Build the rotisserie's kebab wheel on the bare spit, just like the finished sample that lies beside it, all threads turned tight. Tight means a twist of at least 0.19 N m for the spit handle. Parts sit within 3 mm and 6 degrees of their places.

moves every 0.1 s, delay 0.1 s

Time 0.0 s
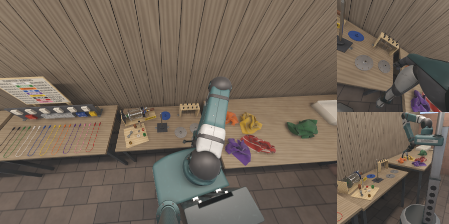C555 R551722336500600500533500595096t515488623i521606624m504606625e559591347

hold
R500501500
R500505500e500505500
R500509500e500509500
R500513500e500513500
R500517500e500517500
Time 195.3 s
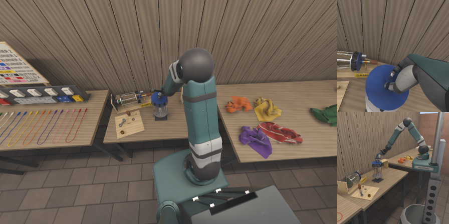C555 R481662401460591506518501598014t515527624i515567625m507545563e517546317

R500506499
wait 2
Rt502507498i501491498
Rt500502500i500497500
R500500499t500499500i500501500
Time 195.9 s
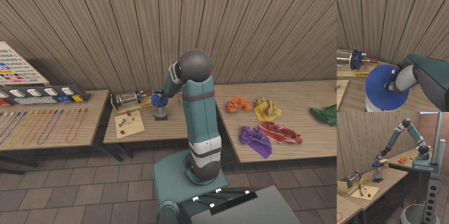C555 R481666401460591507518501598014t515527624i515567625m507545563e516548319

Rt500497500i500503500
R500500500t500495500i500504500
Rt500493500i500506500m500499505
Rt500495500i500503500m500498507
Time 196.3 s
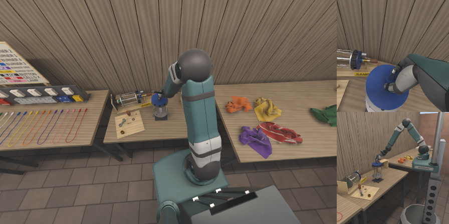C555 R481666401460591507518501598019t515524624i515571626m507545563e516548319

R500500500m499498508
Rm499500506
hold
hold
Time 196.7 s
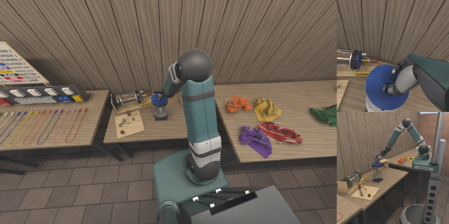C555 R481666401460591506518501598024t515520624i515574626m506543572e516548319

Rm500500501
Rm500500501
hold
R501500500
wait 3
R495489501500499500500
R489479502501497500500t500501500i500499500
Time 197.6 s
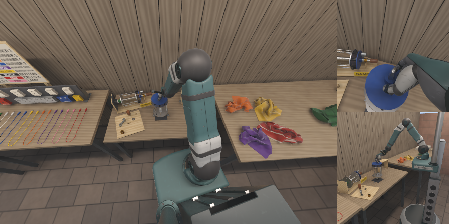C555 R482666401460591507518501598024t515519624i515574626m506543574e516548319

R479478500501493497500
R469483499501488495500
R462493498502485494500
R460501496502484493500
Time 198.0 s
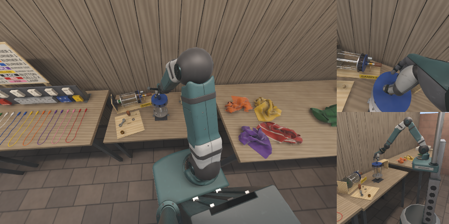C555 R473657401463593504508499600023t515520624i515574626m506543574e515545315

R461507493502484493500
R461512492503484493500
R461516491503484493500
R462518491503484493500
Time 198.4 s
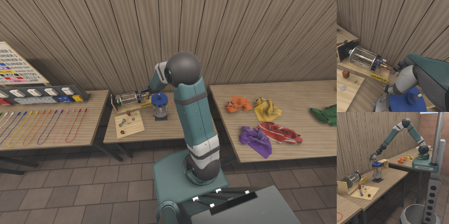C555 R457660399474597500483496598023t515520624i515574626m506543574e508549317

R463520490504484493500
R463521490504484493500
R464522490504484493500
R464523489505484494500
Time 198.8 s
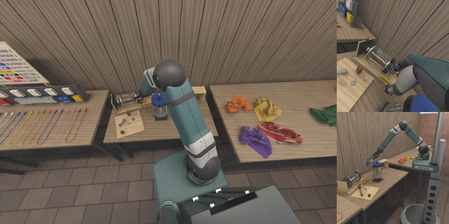C555 R441669395485599499459494591023t515520624i515574626m506543574e498556320

R464524489505484494500
R464524489504484493500
R464525490505484493500
R465527490505484494500
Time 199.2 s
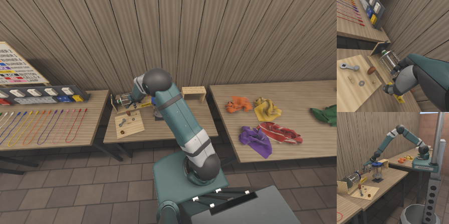C555 R426680391496600503437495577023t515520624i515574626m506543574e488565323

R466529491505485494500
R466530492506485494500
R467533494506484494500
R470536497506485494500
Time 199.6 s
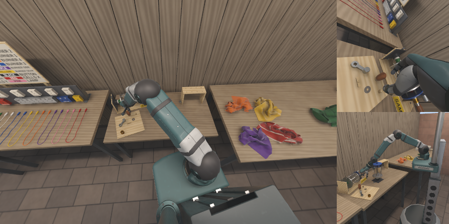C555 R411692388504599511420497559023t515520624i515574626m506543574e478578324

R476532499505488495500
R484525500504491497500
R492514500502495498500
hold
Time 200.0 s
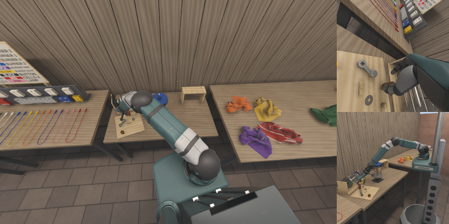C555 R401706388510597520410500543023t515520624i515574626m506543574e471593325

hold
hold
R500500500
hold
R499500500
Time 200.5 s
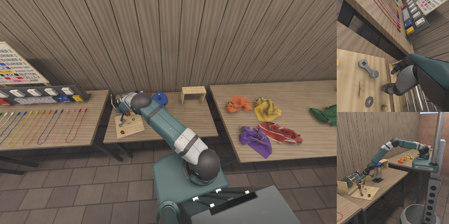C555 R400707388510597521409501542023t515520624i515574626m506543574e471595325

hold
R500500500
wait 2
R496507498501499501500
R492515495501498501500i500498500
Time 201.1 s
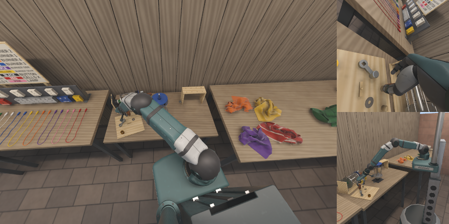C555 R400707388510597520409501542023t515520624i515574626m506543574e471595325

R490521492500498500500t501505499i501494499
R489523492500498500500t500503500i500497500
R492522494501498500500t500505499i500494499
R496520496t500499500i499500500
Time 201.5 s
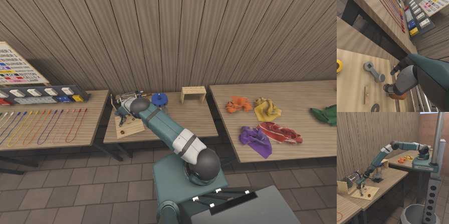C555 R396716385509597521408500539018t515523624i516570625m506543574e468603324

R499516499t500499500
R500511500
Ri500501500
R500501500
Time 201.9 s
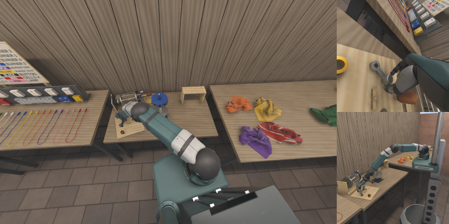C555 R395723384509597522408500538018t515523624i515570625m506543574e467610324

hold
R500500500500500500500t500504500i500496500
hold
Ri500496500
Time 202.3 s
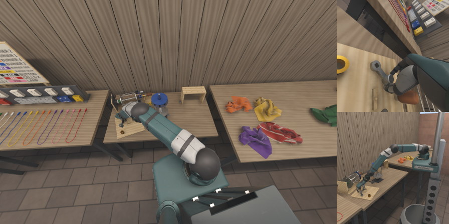C555 R395723384509597522408500538016t515525624i515568625m506543574e467610324

Rt500503500i500495500
Rt500503500i500495500
Rt500499500i500499500
Rt501507499i501493498m500500499
Rt501515496i502485495m500500497
Rt502520494i503480493
Ri503481493m500500497
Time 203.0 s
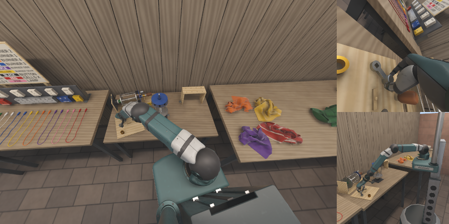C555 R395723384509597522408500538011t515528624i516564625m506543573e467610324

Rt502520494i503480493m500500497
Rm500500497
Rm500500497
Rm500500497
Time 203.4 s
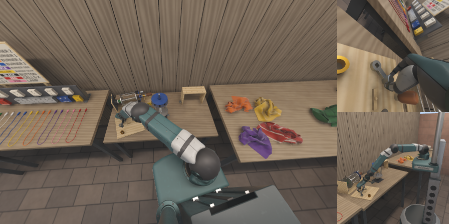C555 R395723384509597522408500538010t515529624i515563625m506544569e467610324

hold
R501500501498503501500m500500497
R501499502495508503500
R501499502493512505500
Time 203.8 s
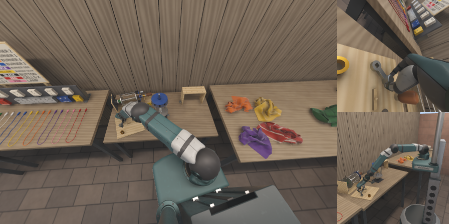C555 R395723384509597521408500540010t515528624i515563625m506544566e467610325

R501500502491514506500m500501498
R501500502491515506500
R501500501491515507500
R501500501491515507500
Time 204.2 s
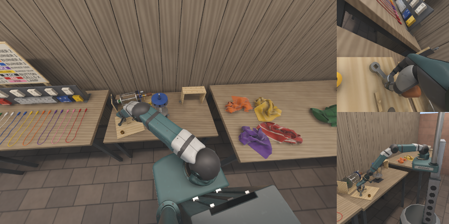C555 R395723385503600507418498558010t515529624i515563625m506545563e468611326

R501500501491515507500
R502500501492515507500
R502500501493513507500
R501500501497507504500
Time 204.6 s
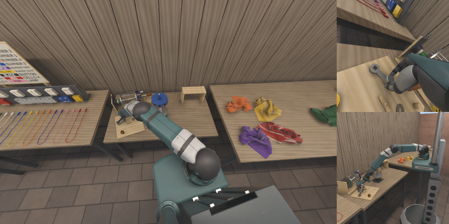C555 R395723385492600494434499575010t515529624i515563625m506545563e469610326

R500499500501499499500
R500492500502495497500
R500479500
R505468499
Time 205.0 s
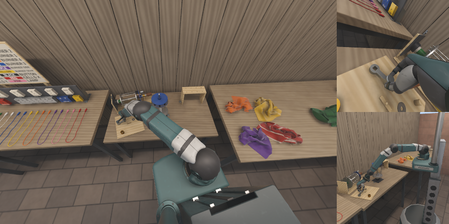C555 R396722385491599493436500577010t515529624i515563625m506545563e469609326

R514463497500501500500
R523461496500502500500
R530460496500503500500
R533458497500503499500
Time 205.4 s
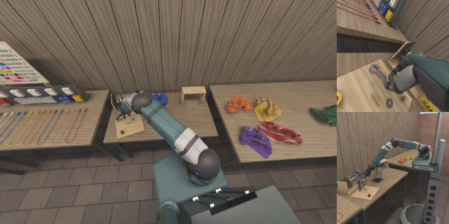C555 R401707384491599494437499577010t515529624i515563625m506545563e472592326

R534458500499504499500
R535458502499505499500
R536459503500505499500
R536459504500505499500
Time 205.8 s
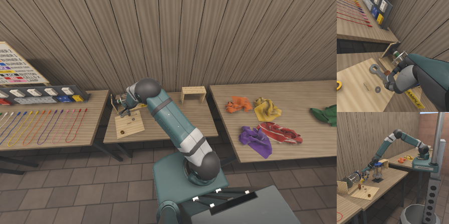C555 R416689384491599495441499581010t515529624i515563625m506545563e482572323

R536460506499506499500
R537460508499506499500
R538460509500506500500
R538461509500506500500
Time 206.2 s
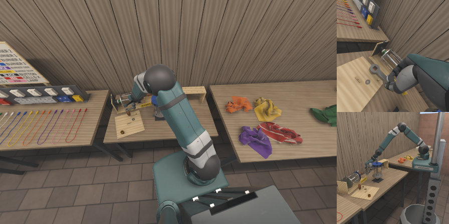C555 R432672386491599495448499586010t515529624i515563625m506545563e494557318

R538463509499507499500
R540464510499507499500
R542465511500508500500
R543467513500508500500
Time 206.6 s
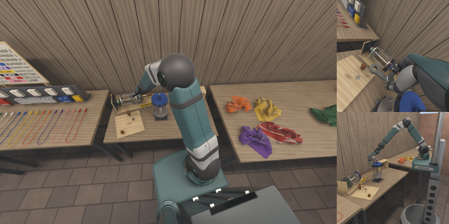C555 R449656390490599496457499590010t515529624i515563625m506545563e506546311

R545470513499509499500
R547475514499509499500
R550480515500510500500
R551488516500511500500
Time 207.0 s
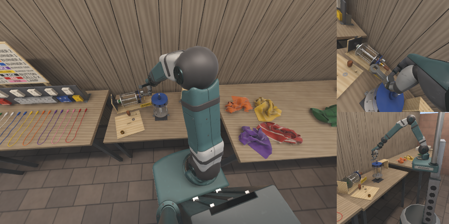C555 R468643395490599497470500595010t515529624i515563625m506545563e516540305

R552497518500511500500
R547504517500510499500
R538507513500508499500
R525506508500505500500
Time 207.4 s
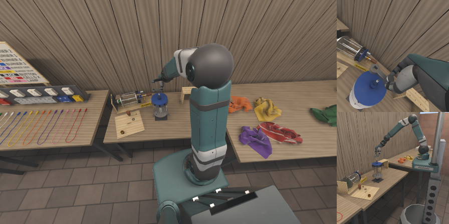C555 R488641402489599499485500599010t515529624i515563625m506545563e522539305

R512503504
hold
hold
R501499500500500500500
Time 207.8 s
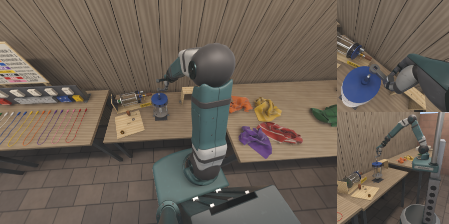C555 R495643404490599499490500599010t515529624i515563625m506545563e524539307

hold
R500499499500499499500
R499502497500496497500
R498506495501494496500
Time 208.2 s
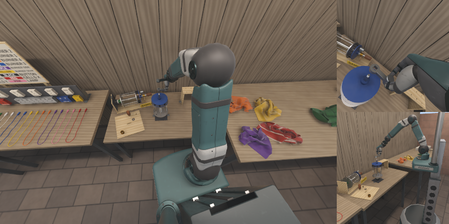C555 R495643404490600499489500599010t515529624i515563625m506545563e524539307

R497510496501494496500
R498512497500496497500
R499513498500498499500
R499513499
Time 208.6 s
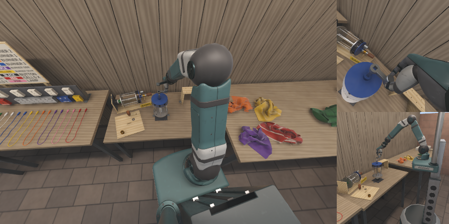C555 R495647403496600499481500598010t515529624i515563625m506545563e523540308

R500512500
R500511500
R501509500
R501508499
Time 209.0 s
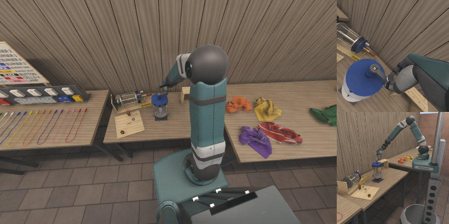C555 R495653402496600499481500598010t515529624i515563625m506545563e522542311

hold
R500501500
hold
Rt501521493i503481494
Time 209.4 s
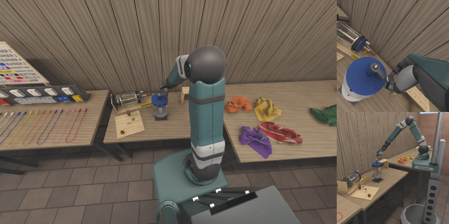C555 R495655402496600499481500598010t515529624i515563625m506545563e522542313

hold
R500499500
Rt501510497i502490497
Rt500499500i500499500
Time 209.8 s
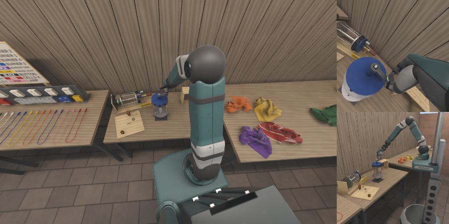C555 R495655402496600499481500598010t515529624i515564626m506545563e522542313

Rt500497500i500502499
Rt500496500i500504499
Rt500495500i500505500m500500502
Rt500497500m500499507
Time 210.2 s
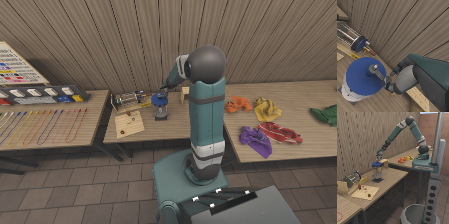C555 R495655402496600499481500598014t515526624i515566625m506545563e522542313

Rm500499509
Rm500499507
Rm500500505
Rm500500502
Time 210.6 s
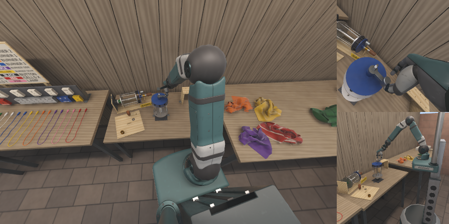C555 R495655402496600499481500598018t515523624i515570626m506543571e522542313

R499496500t500504501i500494500m500500502
R496488499500499500500
R489486499500498500500t500505500i500494500
R479491499500496500500t500506500i500494500
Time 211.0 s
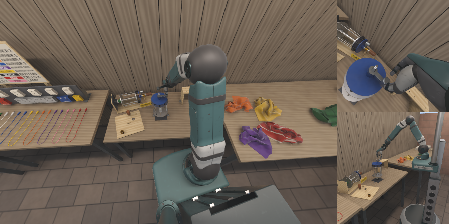C555 R494653402496600499480500598014t515526625i515566626m506543574e522542311

R472496498500494500500t500506500i500494500
R470499497500494500500t500505500i501493500
R474502497500495500500t500505500i501493500
R482509498500497500500t500506500i501493500
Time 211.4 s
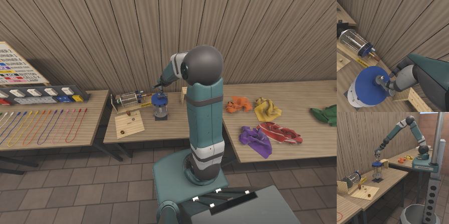C555 R484650402496600499473500596004t515532625i516559626m506543574e519542311

R490513499500498500500t500506499i501494499
R495512499t500506500
R498510499t500505500
R499510499t500505500i500499500
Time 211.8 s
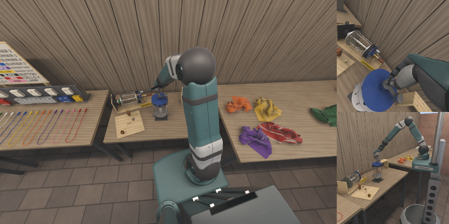C555 R478655401496600499469500595000t515538624i517552625m506543574e516544313

R499510500t500505498i500494498
R499509500i501494498m500500498
R499506500i501494498m500500497
R500501500m500500497
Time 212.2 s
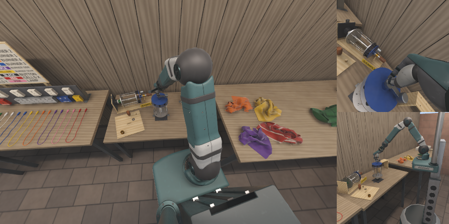C555 R478659401496600499469500595000t515540625i517551625m506543574e515546316

R499492500500500500500m500500497
R497480500500499500500t501511496i502489496
R496474500t502518493i503482492m500500497
R496476499t502521491i504479490m500500497
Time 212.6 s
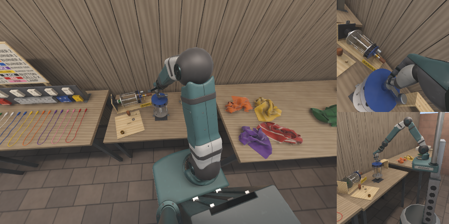C555 R477655401496600499469500595000t515540624i517551625m506543570e516544314

R497483500m500500497
R498492500m500500497
Rm500500497
Rt502513495i502487495m500500497
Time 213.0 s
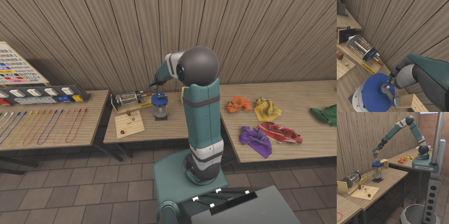C555 R476648401496600499468500595000t514542624i517550625m506543566e517542310

Rt502504498i501495498m500500497
R495504498500499500500t502501499i501498499m500500499
R486510493500497500500t501491500i500510501m500500504
R476517487500496501500t500480501i498521502m500500508
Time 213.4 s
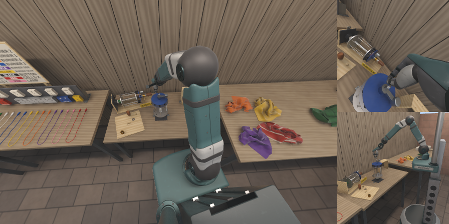C555 R475648400496600499468500595000t514540624i517551625m506543563e516542310

R468523482500494501500t500478500i498523501
R465528479499494501500i499517499
R464530478499494502500i499509499m500500502
R464530478500494502500t500498500i499503499m500500504
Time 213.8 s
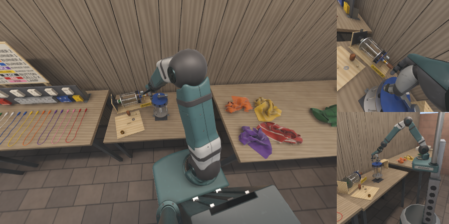C555 R463658393495600498460500592024t515519624i516573626m506543570e510545313

R464531478500494502500
R465532478499494501500
R466533479499494501500
R466533479500494502500t500501500
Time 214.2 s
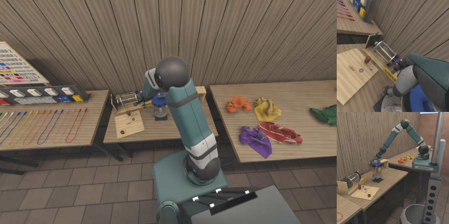C555 R447672384493600496452500588028t515517624i515576625m506543574e500552317

R467533478500494502500i500499500
R468534478499495502500
R467534479499495502500
R468534479499494501500
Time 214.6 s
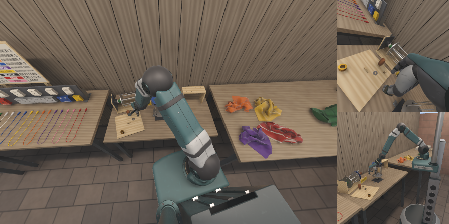C555 R433687375492600495444500583027t515518624i515576625m506543574e489562320

R468534479499495501500
R468534479500495502500
R469534479500495502500
R472530481499496502500
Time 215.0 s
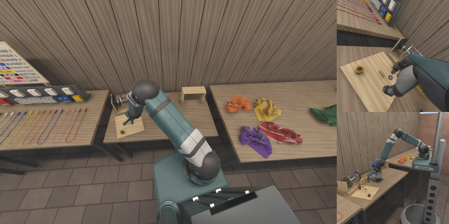C555 R419702366491599493437500578026t515518624i515576625m506543574e477574320

R478523485499497501500
R486515490500498501500
R494506495
hold
